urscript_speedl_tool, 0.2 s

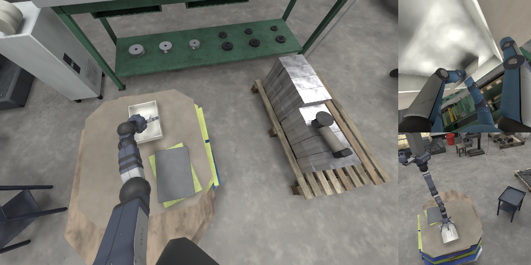R -349 733 359, -15 81 57, -20 -59 78, 0, tips 0 -7 145, 90 0 145, 0 5 145, -91 0 145. Base. Camera 1285, 0 93 36, 100 0 0

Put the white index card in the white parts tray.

speedl(in_tool([0.002, -0.038, 0.015, 0.28, 0.01, 0.01]), a=5)
rq_move(255)
set_thumb([0.000, 0.000, 0.000])
set_index([0.000, 0.000, 0.000])
set_middle([0.000, 0.000, 0.000])
set_ring([0.000, 0.000, 0.000])
set_base([0.000, 0.000, 0.00])
